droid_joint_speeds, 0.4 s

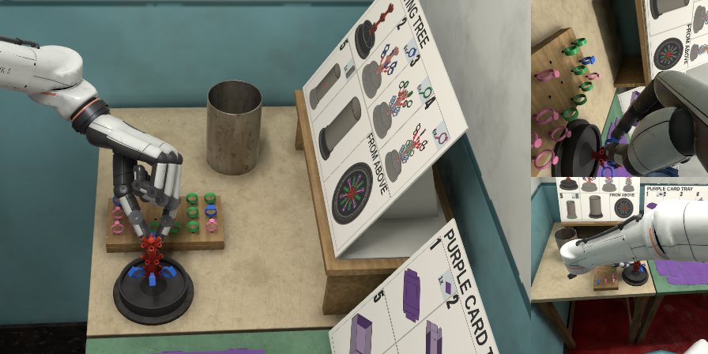R joints -21 20 109 -89 85 47, 580 -36 97, -28 -64 -72, 87 -49 9, 0, tips 21 53 177, 23 80 178, 9 64 89, -14 61 80, -31 59 72. Torso joints 455. Base. Camera 134 -906 1157, 44 57 -69, 83 -56 6

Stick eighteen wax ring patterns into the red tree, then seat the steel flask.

[0.03, -0.01, 0.08, -0.01, -0.06, 0.07, 1.00, 0.000, 0.000, 0.000, 0.000, 0.000, 0.000, 0.000, 0.000, 0.000, 0.000, 0.000, 0.000, 0.000, 0.000, 0.000, 0.000, 0.000, 0.000, 0.000]
